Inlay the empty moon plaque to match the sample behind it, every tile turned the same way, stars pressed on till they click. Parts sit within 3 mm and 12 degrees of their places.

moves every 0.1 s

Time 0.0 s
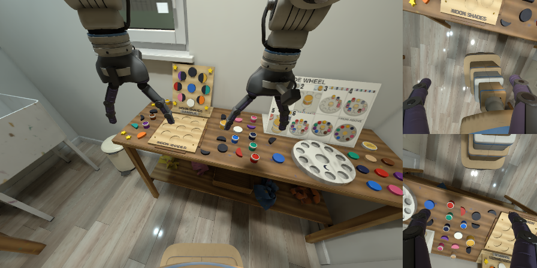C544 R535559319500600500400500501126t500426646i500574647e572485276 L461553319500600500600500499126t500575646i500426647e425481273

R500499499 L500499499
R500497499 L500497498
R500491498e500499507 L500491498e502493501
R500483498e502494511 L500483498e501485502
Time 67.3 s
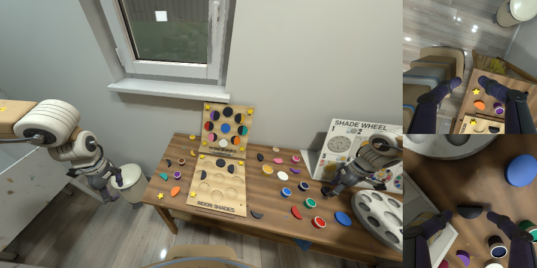C544 R642647316500600500427500432056t500463646i500536646e628547272 L424620303500600500488500599027t500522646i500479647e380527285

R500511499t500506500i500494500
R499506498t500501500i500498500
Rt500505500i500493500
Rt500505500
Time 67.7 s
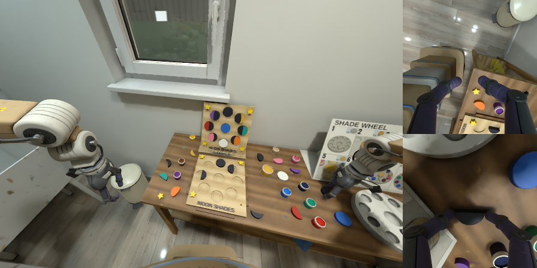C544 R642651316500600500427500432051t500466646i500533646e627550273 L424620303500600500488500599027t500522646i500479647e380527285

R499498499t500505500
Rt500501500i500499500
Rt500503499i500493499
Rt500507498i500488497
Rt500508498i500486497
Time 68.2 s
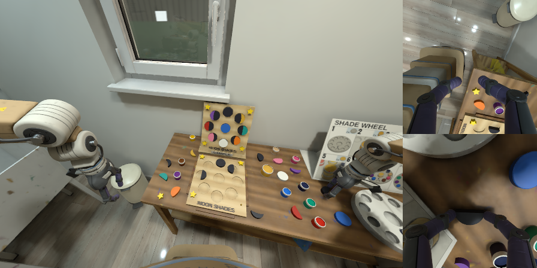C544 R642651316500600500427500432045t500469646i500530646e627550273 L424620303500600500488500599027t500522646i500479647e380527285

Rt500509498i500486497
hold
hold
hold
R499493499
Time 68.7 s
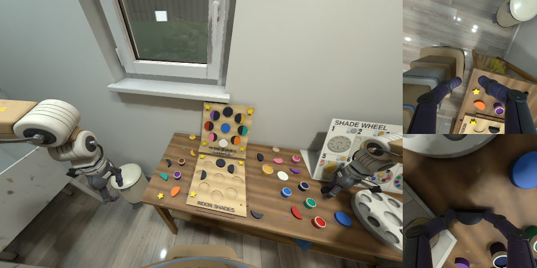C544 R642651316500600500427500432044t500469646i500529646e627550273 L424620303500600500488500599027t500522646i500479647e380527285

R498487499
R491477499500498500500
R480470500500497500500
R462472503500494500500
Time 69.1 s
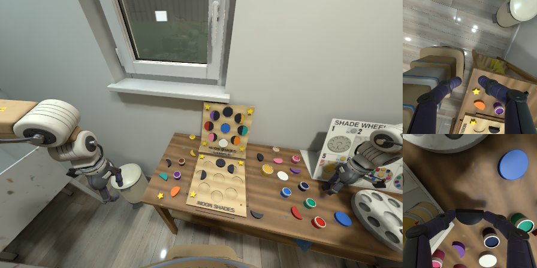C544 R638643316500600500429500430044t500469646i500529646e629544270 L424620303500600500488500599027t500522646i500479647e380527285

R446479505500491500500
R437488507500489500500
R435495507499488501500
R433498506499488501500e479500528
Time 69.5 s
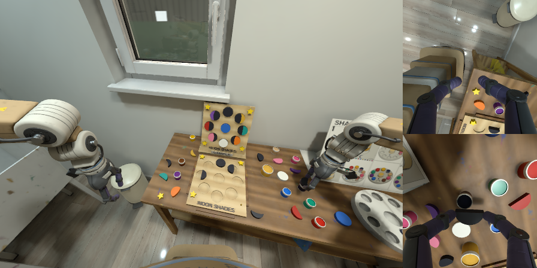C544 R613638320500600500441501420044t500469646i500529646e627542275 L424620304500600500488500599027t500522646i500479647e380527285

R434499506500489501500e475499530
R434499506500489500500e469501531
R435498506500489500500e465502530
R434499506500489501500e460503531
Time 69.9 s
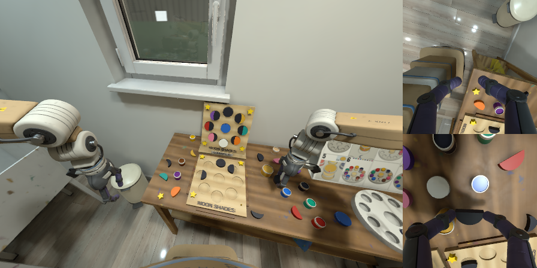C544 R585638323501600500455501411044t500469646i500529646e614542287 L424620303500600500488500599027t500522646i500479647e380527285

R433499506500488501500e454502531
R434499506500488501500
R437499506500489501500
R442503505500490501500
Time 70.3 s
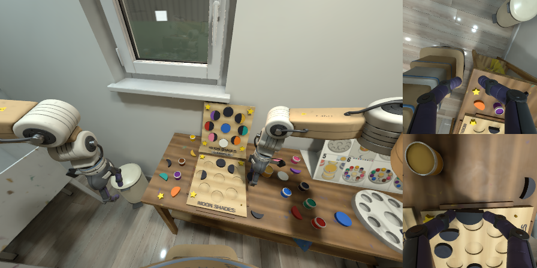C544 R552638327500600500473500404044t500469646i500529646e594543299 L425620303500600500488500599027t500522646i500479647e381527285

R454507504500492500500
R469509502500495500500
R484508500501497501500
R496504500
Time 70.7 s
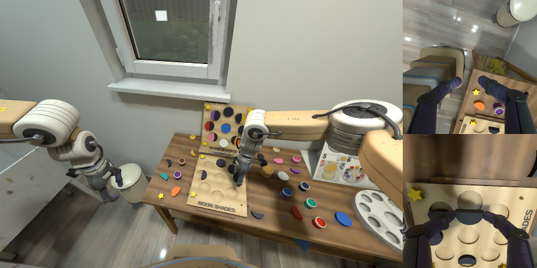C544 R541642328500600500480500402044t500469646i500529646e580546302 L425620303500600500488500599027t500522646i500479647e381527285

hold
hold
hold
hold
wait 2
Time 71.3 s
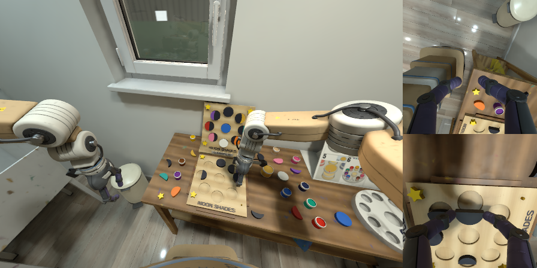C544 R541642328500600500480500402044t500469646i500529646e580547302 L425620303500600500488500599027t500522646i500479647e381527285

R502499498
hold
hold
hold
R502505498
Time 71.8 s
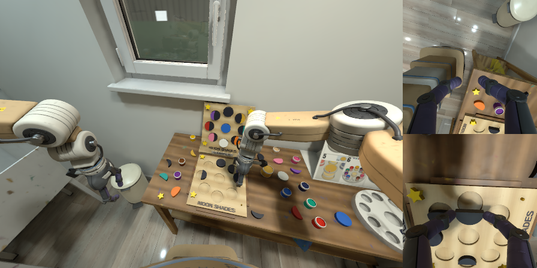C544 R541642328500600500480500402044t500469646i500529646e581547302 L425620303500600500488500599027t500522646i500479647e381527285

R502511498
R502511498
R501508499
R500506499
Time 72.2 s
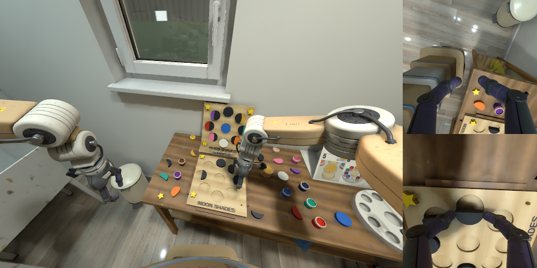C544 R542647328500600500480500402044t500469646i500529646e580550302 L425620303500600500488500599027t500522646i500479647e381527285

R500503499500500500500t500507499i500490498
R500501499t500502500i500497500
Rt500499500i500501500
Rt500497500i500503500
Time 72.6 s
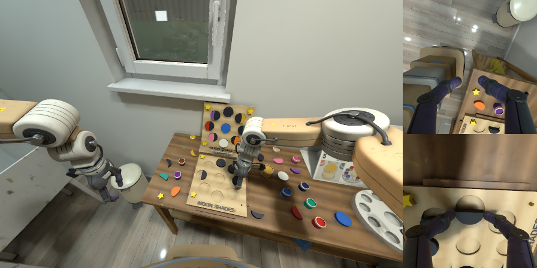C544 R541649328500600500480500402046t500468646i500530647e579551302 L425620303500600500488500599027t500522646i500479647e381527285

hold
hold
Ri500502500
hold
hold
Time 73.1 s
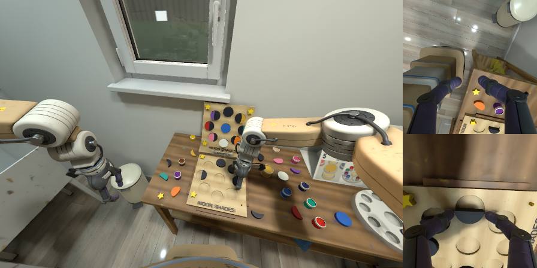C544 R541649328500600500480500402051t500466646i500533646e579551302 L425620303500600500488500599027t500522646i500479647e381527285

R501494498i500501500
R503488498t500497500i500504500
R510481496500503500500
R521476491500508500500
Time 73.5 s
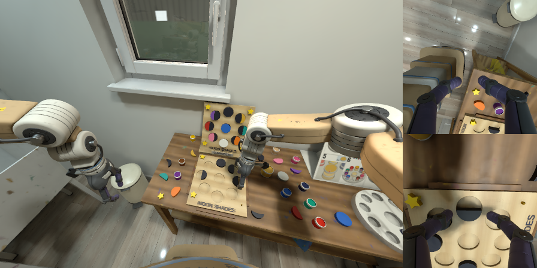C544 R544643327500600500477500403057t500463646i500536646e583548301 L425620303500600500488500599027t500522646i500479647e381527284

R536480485500513500500i500501500
R548486481500518500500e547490485
R554493478499520500500
R556497478499521500500
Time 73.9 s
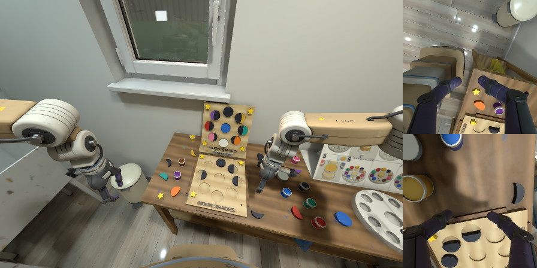C544 R562638320500600501455501411058t500463646i500537646e602543295 L424619303500600500488500599027t500522646i500479647e380527284

R556499478499521500500
R557499477499521500500
R555499477499521500500
R554499478500521499500
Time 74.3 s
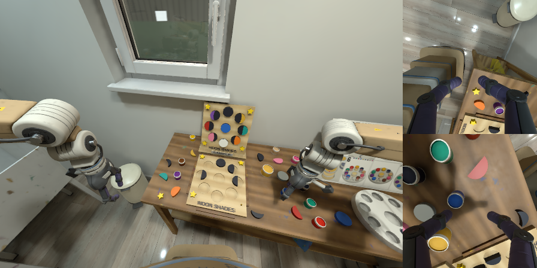C544 R589638309499600500426500433058t500463646i500537646e622544280 L424619303500600500488500599027t500522646i500479647e380527285

R556499477500521499500e530497462
R555499478499521500500
R556499478500521500500
R556499477500521499500
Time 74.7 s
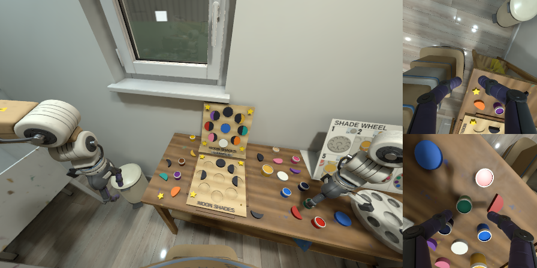C544 R610638301499600500410500456058t500463646i500537646e635543260 L424620304500600500488500599027t500522646i500479647e380527285

R555500477500521499500
R553502478500521500500
R545506481500518499500
R538511485500515499500
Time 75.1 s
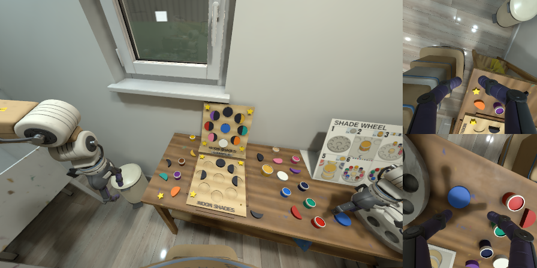C544 R635641291500600500401500488058t500463646i500537646e640544246 L424620304500600500488500599027t500522646i500479647e380527285

R523511490500509499500
R509508495500504499500
R502504498
hold
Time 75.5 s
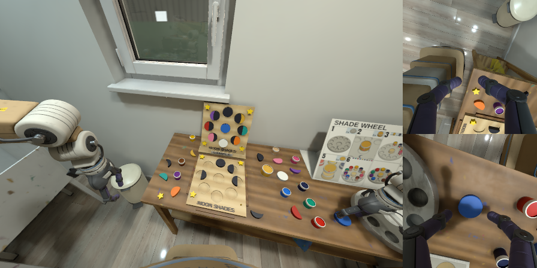C544 R640645289500600500400500494058t500463646i500537646e640545244 L424620304500600500488500599027t500522646i500479647e380527285

hold
hold
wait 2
R497498500
R496498500
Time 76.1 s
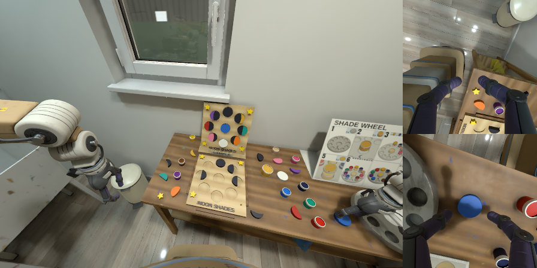C544 R639644290500600500400500494058t500463646i500537646e640545244 L424620304500600500488500599027t500522646i500479647e380527285

hold
hold
R499499499
R500506498
R501514497
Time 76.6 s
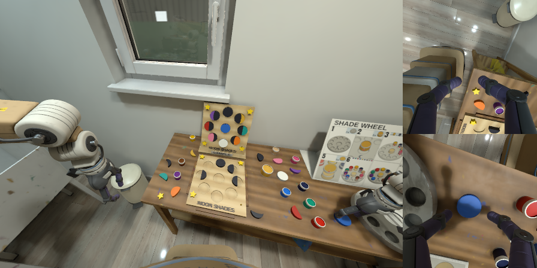C544 R639646290500600500400500494058t500463646i500537646e640545245 L424620304500600500488500599027t500522646i500479647e380527285

R501515497
R500512498t500506500i500494500
R499506498t500501500i500498500
Rt500505499i500493499
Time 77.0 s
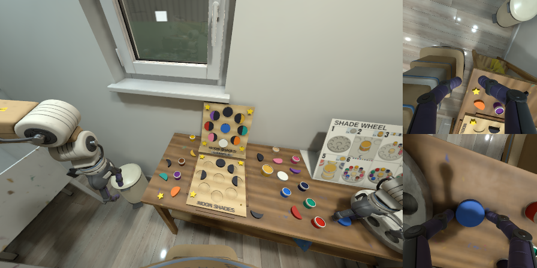C544 R640652289500600500400500494053t500465646i500535646e639547247 L424620304500600500488500599027t500522646i500479647e380527285

Rt500505500i500495500
hold
Rt500504501i500496501
Rt500501500i500497500
Rt500505498i500491498
Rt500508497i500487496
hold
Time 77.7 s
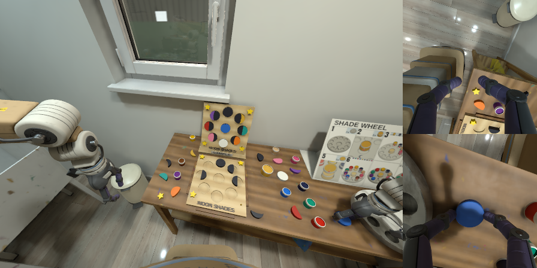C544 R640652289500600500400500494044t500469646i500530646e639547247 L424620304500600500488500599027t500522646i500479647e380527285

Rt500510498i500487497
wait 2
Rt500509498
hold
R499493499
R498487500
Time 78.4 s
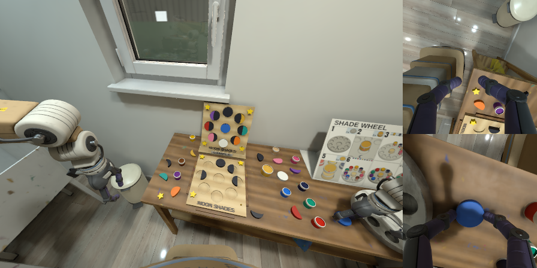C544 R640651289500600500400500494043t500470646i500529646e639547246 L424620304500600500488500599027t500522646i500479647e380527285

R492478502500498500500
R483471505500496500500
R466473510500492500500
R451479516499488500500e495494525
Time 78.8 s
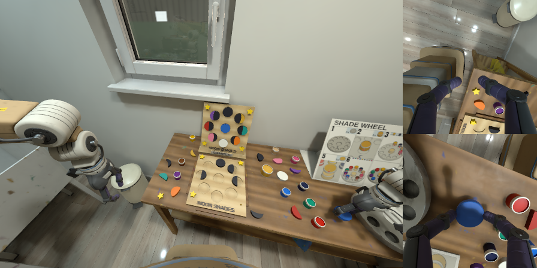C544 R632641292500600501401500487042t500470646i500529646e640544246 L424620304500600500488500599027t500522646i500479647e380527285

R443488520499486500500e489495539
R440495521500485500500
R438498520500484501500
R439498519500485501500
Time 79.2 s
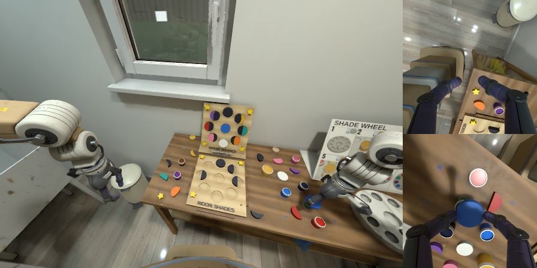C544 R606638301501600500406501465042t500470646i500529646e634544263 L424620304500600500488500599027t500522646i500479647e380527285

R440499519500485501500e469499549
R439499520500485501500e462500550
R439498521500485500500
R439498520500485500500
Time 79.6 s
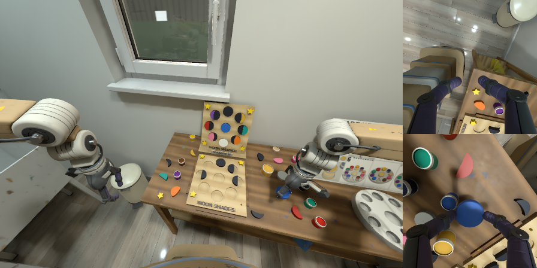C544 R580637310501600500417500445042t500470646i500529646e618543284 L424619303500600500488500599027t500522646i500479647e380526285

R441498519500485501500
R439498520500484501500
R439498520500485500500
R440499520501485500500
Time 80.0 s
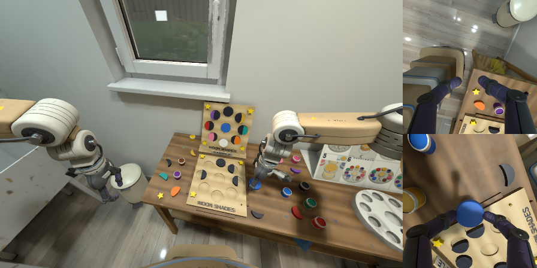C544 R554637320501600499431500427042t500470646i500529646e596544298 L424619303500600500488500599027t500522646i500479647e380526284

R439499520501484501500e436499518
R441500520501485501500
R448503518501487500500
R457507514501489500500
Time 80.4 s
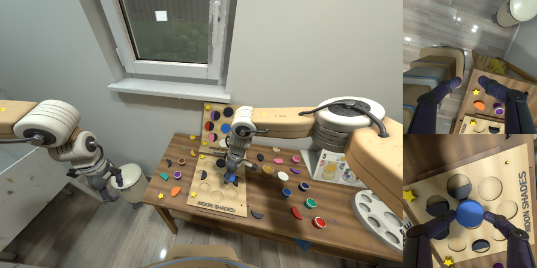C544 R529639328501600499449499414042t500470646i500529646e569546303 L425620303500600500488500599027t500522646i500479647e381527285

R472508509501493501500
R488508504501496501500
R498504502
R500500500
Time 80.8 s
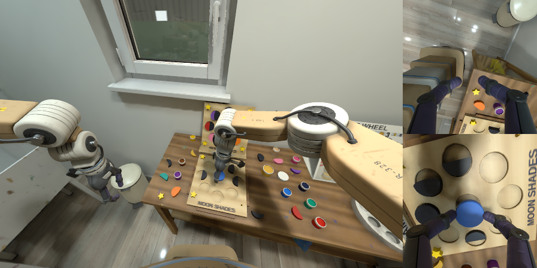C544 R521642331500600499456499410042t500470646i500529646e558548302 L425620303500600500488500599027t500522646i500479647e381527285

hold
R501499498501500500500
hold
R502498499
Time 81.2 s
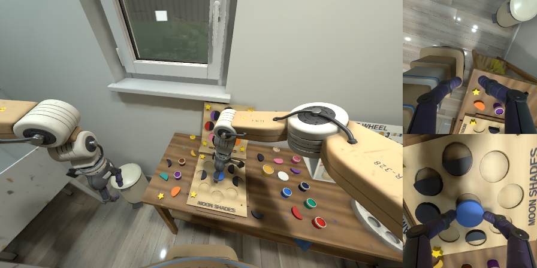C544 R520642332500600500456500410042t500470646i500529646e559548302 L425620303500600500488500599027t500522646i500479647e381527285

hold
hold
R502499498
R504499497
hold
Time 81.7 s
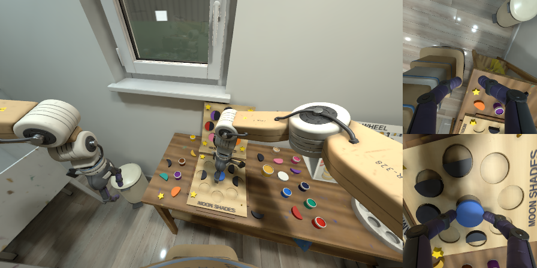C544 R521642331500600500456500410042t500470646i500529646e559548302 L425620303500600500488500599027t500522646i500479647e381527285

R502499498
hold
hold
R501505500
R501510501
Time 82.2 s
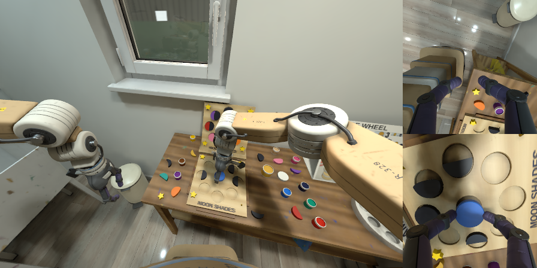C544 R521644332500600500456500410042t500470646i500529646e559549302 L425620303500600500488500599027t500522646i500479647e381527285

R501510500
R501508499
R501506498
R502504498t500507499i500490498
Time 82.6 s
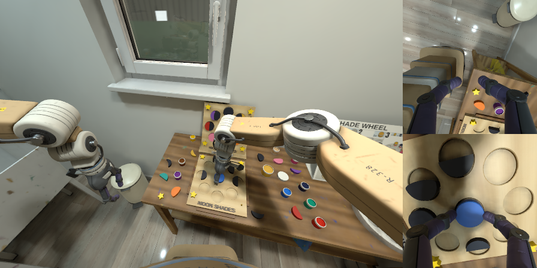C544 R521648332500600500456500410042t500470646i500529646e557552301 L425620303500600500488500599027t500522646i500479647e381527285

Rt500502500i500496500
R501499499t500499500i500501500
Rt500497500i500503500
Rt500496500i500504500
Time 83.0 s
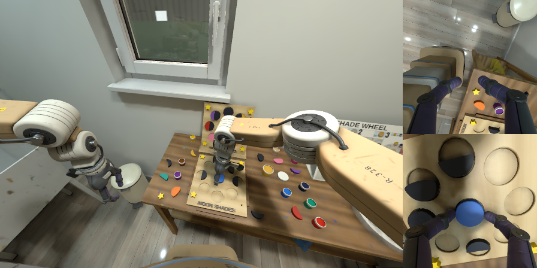C544 R521649332500600500456500410047t500468646i500531647e557552301 L425620303500600500488500599027t500522646i500479647e381527285

hold
hold
Rt500499500i500502500
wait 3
R502494498
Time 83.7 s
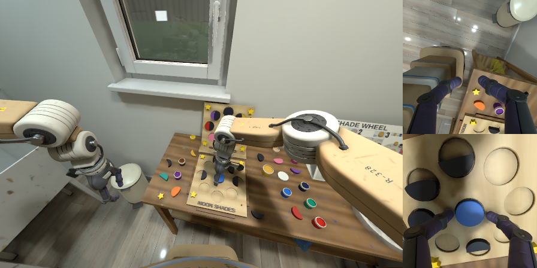C544 R521649332500600500456500410053t500465646i500535647e557552301 L425620303500600500488500599027t500522646i500479647e381527285

R503488498t500498500i500502500
R512480494500498502500
R523476488501496504500
R539480481503493507500
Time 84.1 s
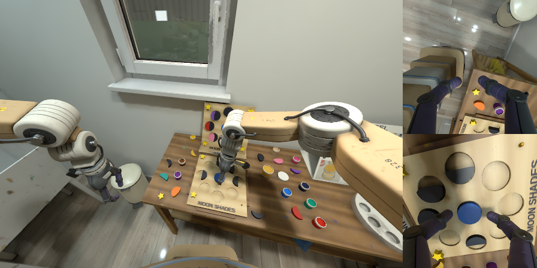C544 R526641330497600501458500409056t500463646i500536647e569547303 L425620303500600500488500599027t500522646i500479647e381527285

R553487475503489509500e582488490
R559493471503488511500
R560497470502488511500
R558499470502488511500
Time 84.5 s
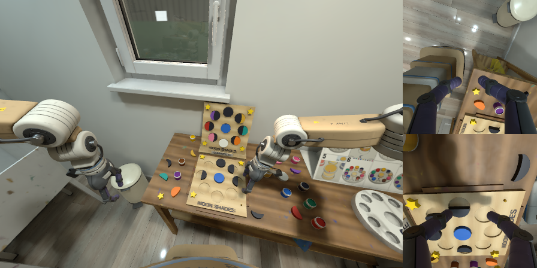C544 R549638319482598505474501403057t500463646i500536647e604544294 L424620303500600500488500599027t500522646i500479647e380527285

R559500471501488511500
R559500472501488511500
R558500472501488511500
R558501472500488512500
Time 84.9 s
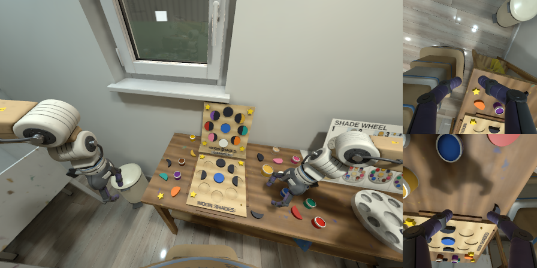C544 R571638308468595504490501401057t500463646i500536647e630545269 L424620303500600500488500599027t500522646i500479647e380527285

R557503473500488511500
R550508476500490509500
R540512480499492508500
R524511489499494505500
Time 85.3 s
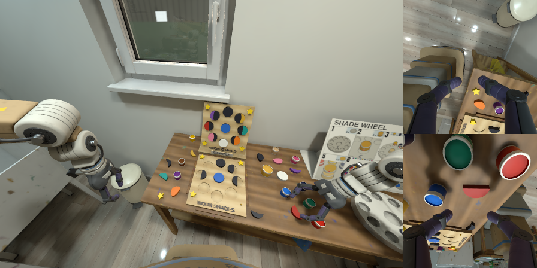C544 R595642297452588497507500400057t500463646i500536647e637546255 L424620304500600500488500599027t500522646i500479647e380527285

R511510494
R502505498
hold
hold
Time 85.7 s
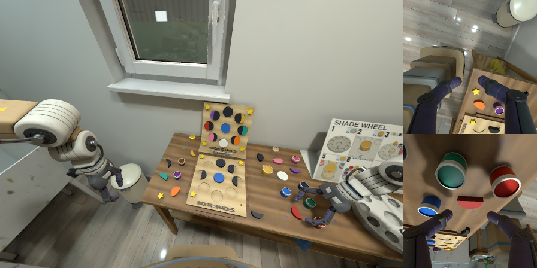C544 R598645295450587495509500400057t500463646i500536647e637547255 L424620304500600500488500599027t500522646i500479647e380527285

R499498499
hold
R498498499
R496498500e498496504
hold
